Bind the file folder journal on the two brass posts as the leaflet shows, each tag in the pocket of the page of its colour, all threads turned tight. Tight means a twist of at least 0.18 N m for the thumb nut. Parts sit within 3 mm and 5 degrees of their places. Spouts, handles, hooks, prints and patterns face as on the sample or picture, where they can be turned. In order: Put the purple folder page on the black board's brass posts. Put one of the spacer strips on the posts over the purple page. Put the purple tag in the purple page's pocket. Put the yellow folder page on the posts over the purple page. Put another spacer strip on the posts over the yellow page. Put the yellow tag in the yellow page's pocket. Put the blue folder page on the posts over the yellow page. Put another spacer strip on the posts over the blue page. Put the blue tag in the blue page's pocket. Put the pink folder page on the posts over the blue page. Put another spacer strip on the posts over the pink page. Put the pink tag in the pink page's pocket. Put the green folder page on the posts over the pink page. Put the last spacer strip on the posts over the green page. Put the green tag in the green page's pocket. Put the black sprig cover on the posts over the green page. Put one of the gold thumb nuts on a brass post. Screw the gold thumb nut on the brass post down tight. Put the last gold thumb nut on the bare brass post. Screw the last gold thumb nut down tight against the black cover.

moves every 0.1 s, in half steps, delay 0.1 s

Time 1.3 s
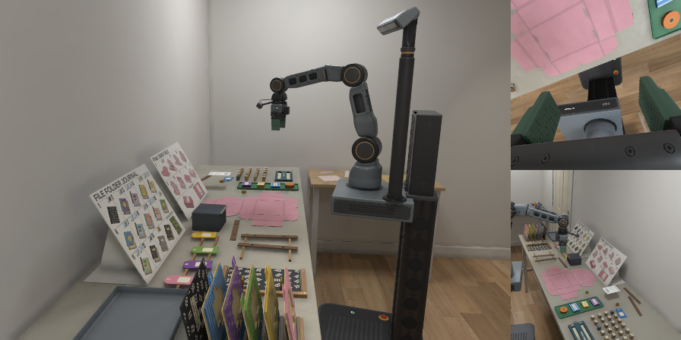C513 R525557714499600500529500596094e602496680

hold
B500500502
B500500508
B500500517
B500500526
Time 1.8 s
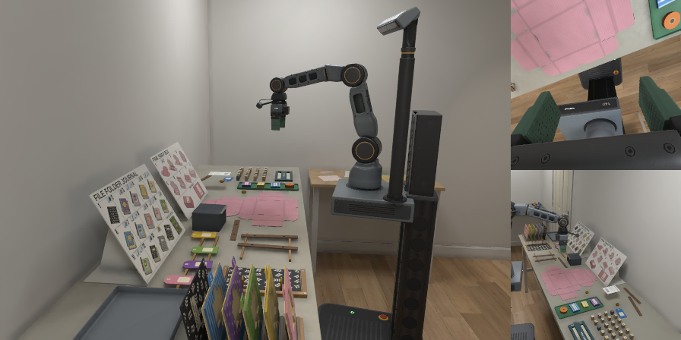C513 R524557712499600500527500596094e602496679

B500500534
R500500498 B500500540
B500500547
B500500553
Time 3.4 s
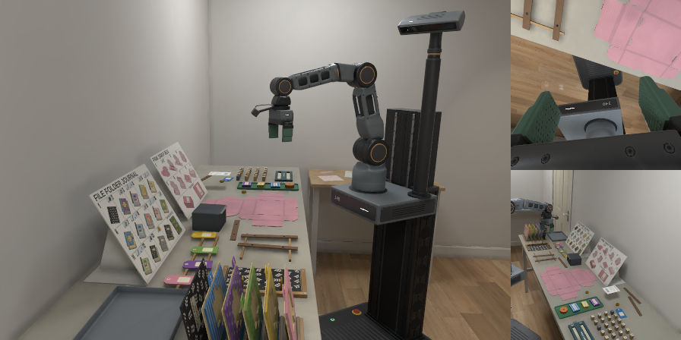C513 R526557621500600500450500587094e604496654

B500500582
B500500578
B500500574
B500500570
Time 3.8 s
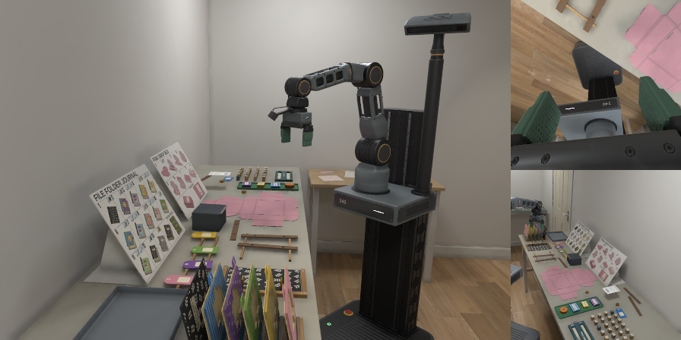C513 R540557597500600499431500573094e608496647

B500500565
B500500560
B500500553
B500500547
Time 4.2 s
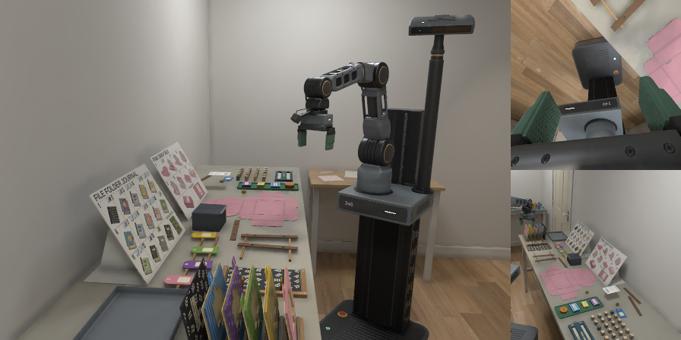C513 R554557581500600499419500559094e612496643

R498500501 B500500540
B500500533
B500500525
B500500517
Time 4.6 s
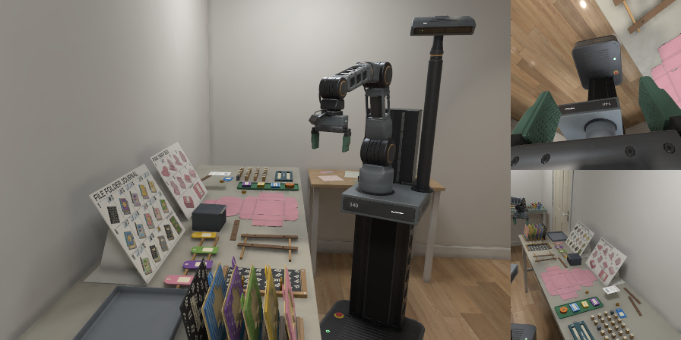C513 R563557573500600499414500551094e615496641

R499500502 B500500509
B502500504
B507500503
B515500506
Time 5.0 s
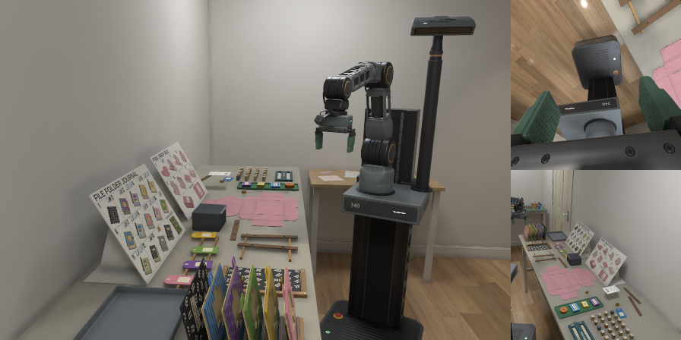C513 R565557572500600499413500549094e615496639

B525500510
B534500514
B542501517
B549501521
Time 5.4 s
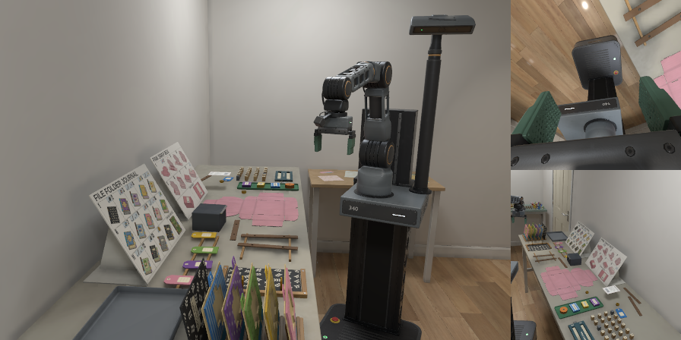C513 R562557557500600499411500546094e609496627

R502500498 B555501522
B560501523
R500500498 B565502526
B568502528
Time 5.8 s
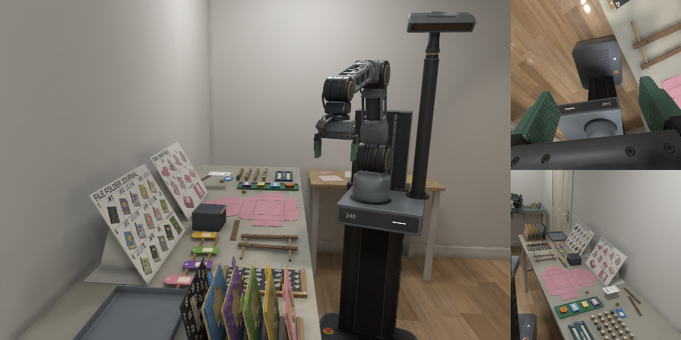C513 R558557530500600499408500539094e601496603

B570502527
B571502527
B571502528
B569502527
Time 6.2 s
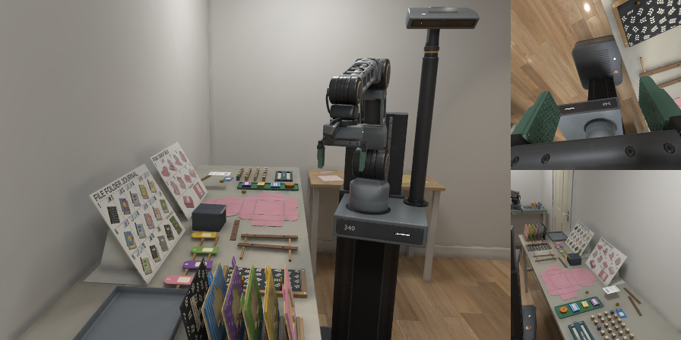C513 R557557496500600499405500531094e593496573

B567502526
B563502525
B558501522
B553501520
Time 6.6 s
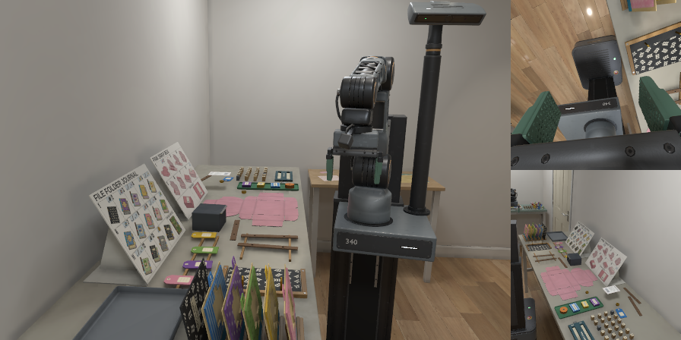C513 R557557467500600499403500524094e587496546

B546501518
R500500502 B538501516
B530501511
B522500508
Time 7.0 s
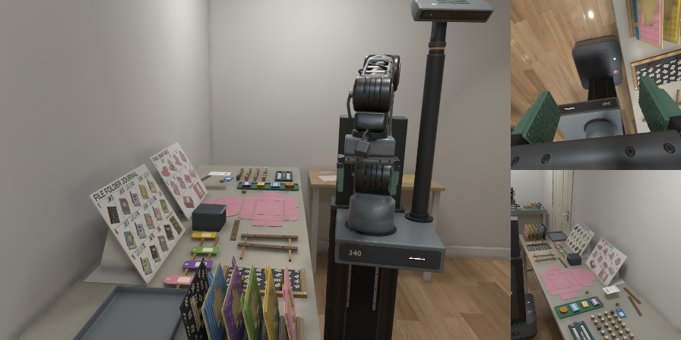C513 R559557448500600499402500519094e585496529

B514500504
hold
hold
hold
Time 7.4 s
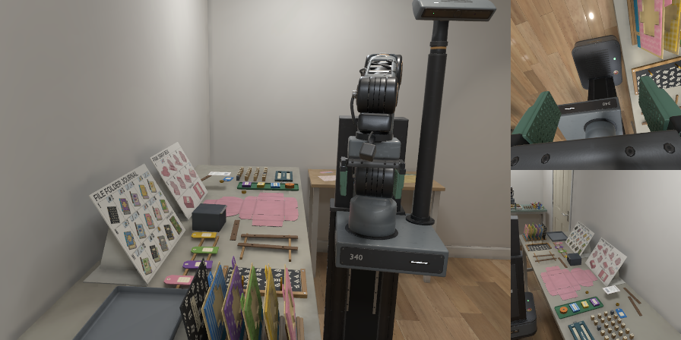C513 R559557445500600499402500518094e585496525

hold
hold
hold
R485508504500500498460
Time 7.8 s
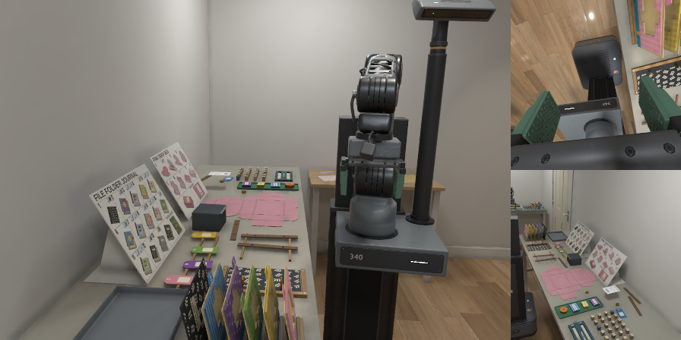C513 R559557445500600499402500518094e585496525

R467520509500498498460
R442536514498498496460
R428544518499496494460
R417550521499496492460
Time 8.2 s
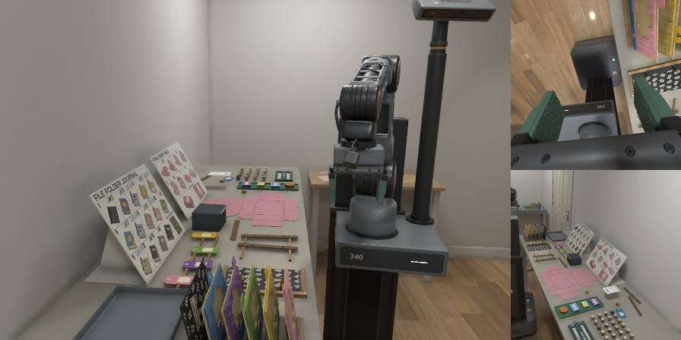C513 R549564447503600499401503517074e582497524

R413554523501496492460
R413554523501496492460
R413552523499496494468
R413552523499496494500
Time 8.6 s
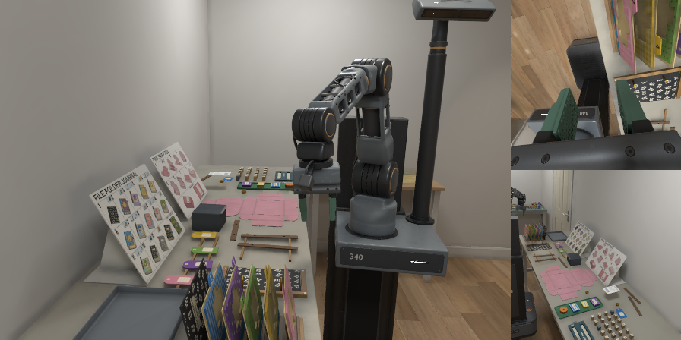C513 R530575452510600499401510514038e573500518

R413552523499496494500
R413552521499496494500
R413552521499496494500
R415552521499496492500
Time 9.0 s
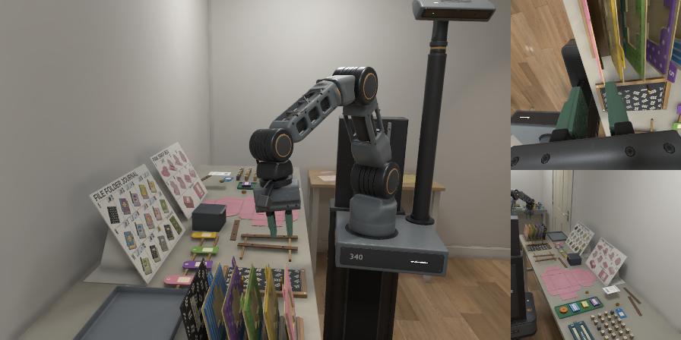C513 R511587457515599498402515510024e560507513

R415552521501496492500
R415552521501496494500
R419550522499496494500
R436538515498498496500
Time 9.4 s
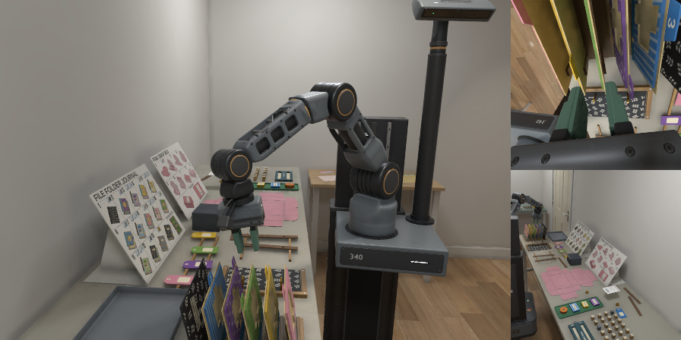C513 R493598461521598499402521507024e546517510

R457526511
R481512504500500500500
R494504501
hold
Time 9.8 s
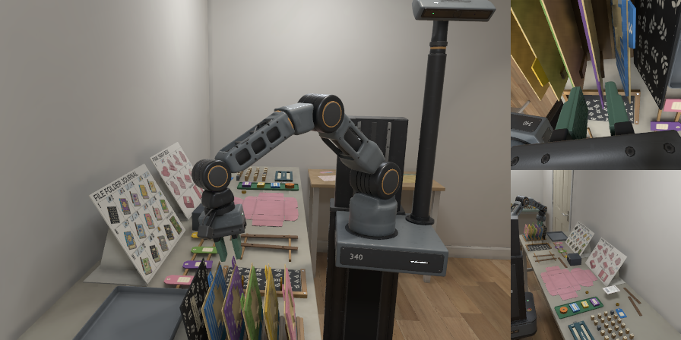C513 R487601463522598498403522507024e541522509

hold
R506516497500500502500
R511536495500500504500
R511548495
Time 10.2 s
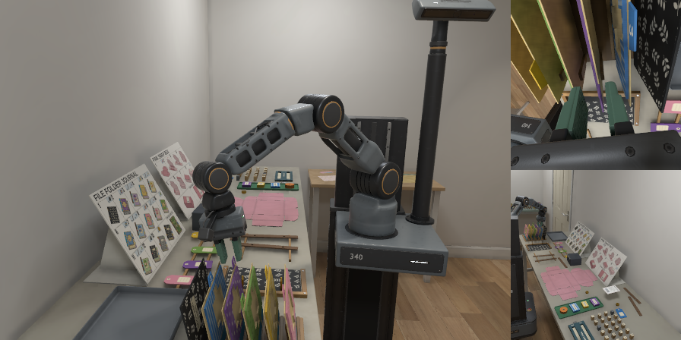C513 R488605462521598498402521507024e541522508

R510550497
R510546499
R508538501
R504522500
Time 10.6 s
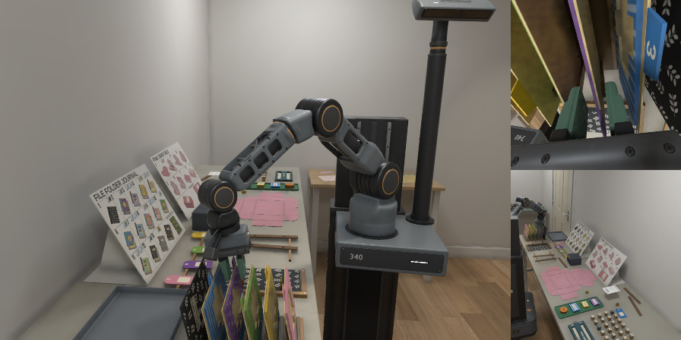C513 R490615462520598498402520507024e540525507

R502508500
hold
R500500500500500500476
hold
hold
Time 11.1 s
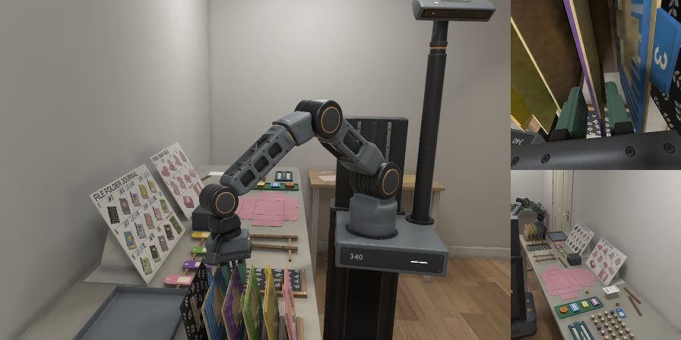C513 R490616462520598498402520507024e540525506

hold
hold
hold
hold
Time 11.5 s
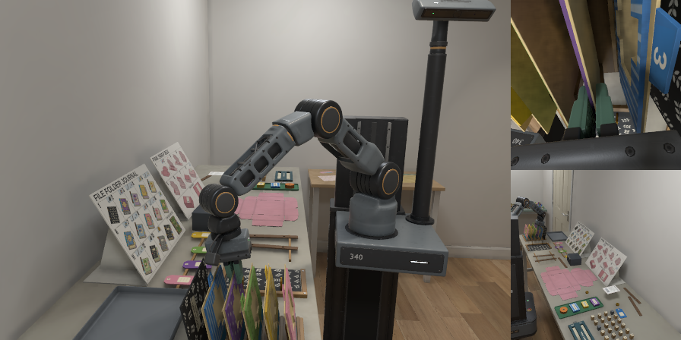C513 R490616462520598498402521507005e540525506

hold
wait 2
R498480500
R497460506
R499448532
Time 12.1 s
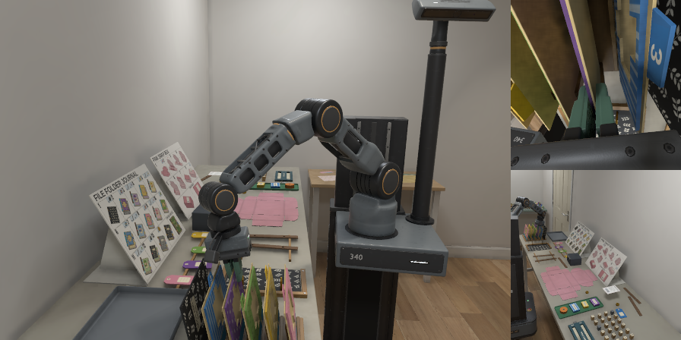C513 R490612462520598498402520507005e541523507

R497444564
R497446586
R500454597
R501458599
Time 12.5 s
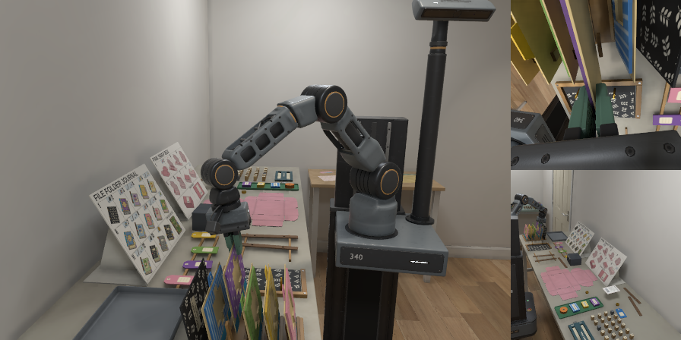C513 R489601479520598498402520507005e545514517

R501460599500502500500
R507466599494508495500
R518478594487518489500
R530500574478532480500
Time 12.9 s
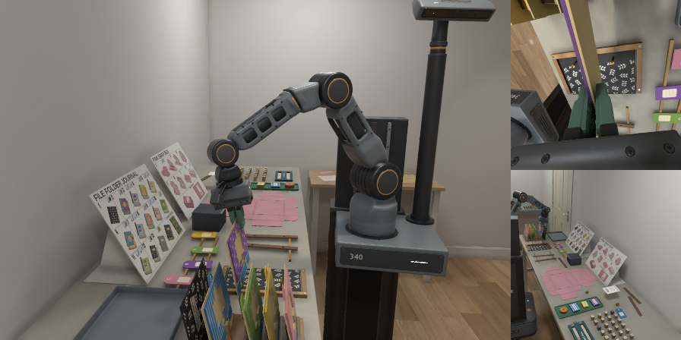C513 R491594500523597492404524512005e551506529

R541520549471542473500
R545530533467546470500
R545532529465546470500
R543532527465546470500
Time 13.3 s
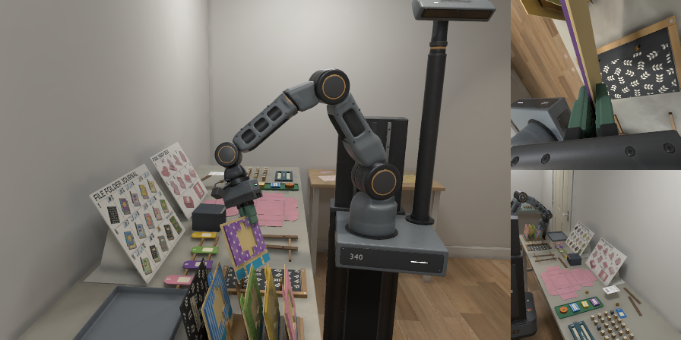C513 R500599509535585460419548533005e550506538

R541530527465546470500
R539530526467546470500
R539530528467546470500
R539530528465546470500
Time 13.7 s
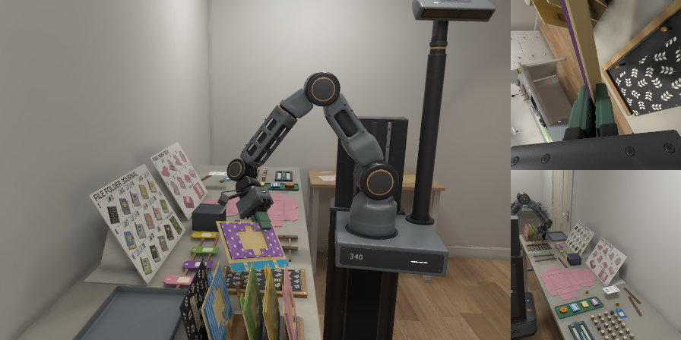C513 R509606515532563429446573541005e546508546

R539530528467544472500
R537530530467544472500
R535528530467546470500
R535528532467546470500
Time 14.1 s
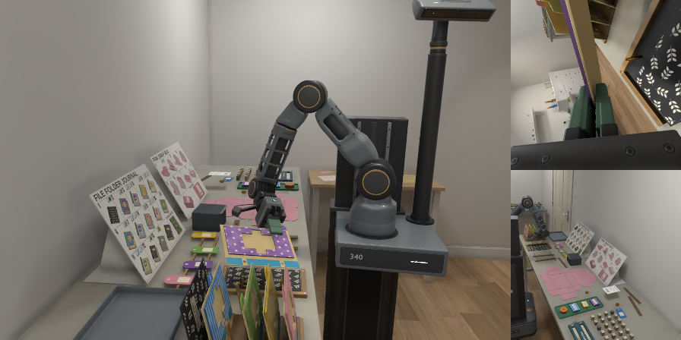C513 R517613522514537408477591533005e539515558

R533526530469542473500
R526522523474532479500
R516516516483522486500
R507508509491512493500
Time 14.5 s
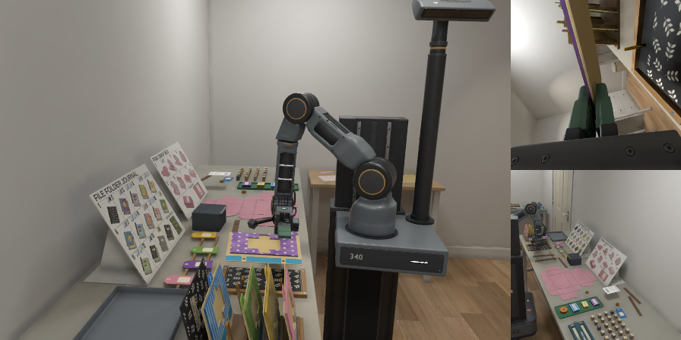C513 R522618527495518402499598518005e536524571

hold
R500500500500500500500
hold
hold
R500512500
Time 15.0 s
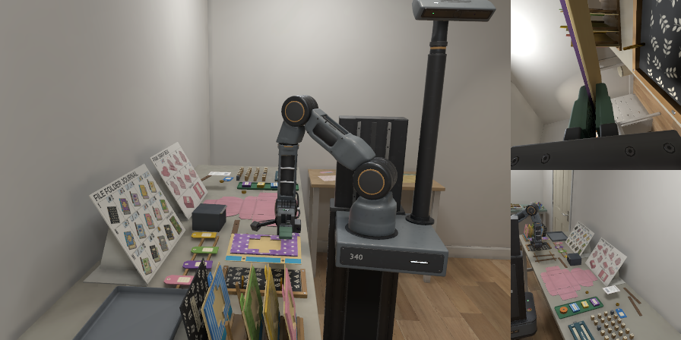C513 R522618527493517402500599517005e535525572

R498528498
R496540498
R496546500
R498538500
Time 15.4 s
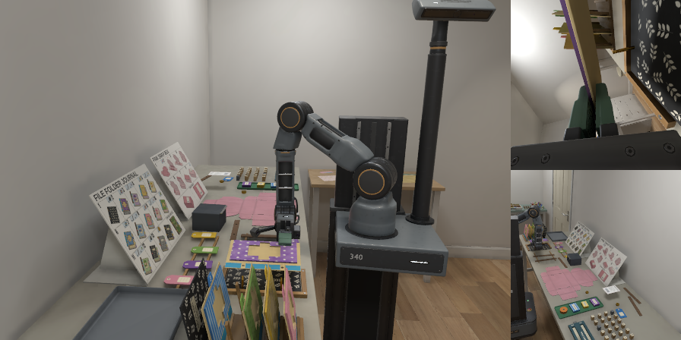C513 R522626527493517402500599517005e531533574

R498526500
R498520500
R500518500
hold
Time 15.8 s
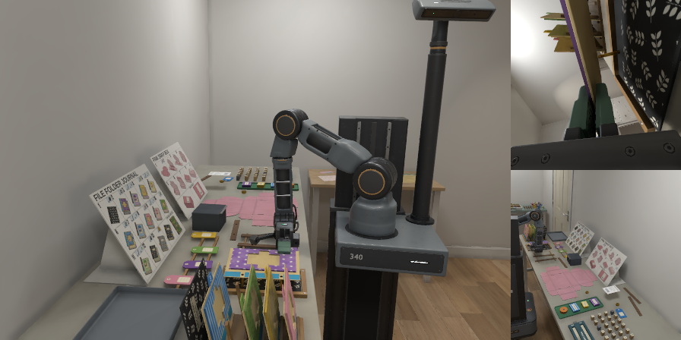C513 R522631527493517402500599517005e528537575

hold
R500500500
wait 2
R500502498504500500500
R500506498510500499500
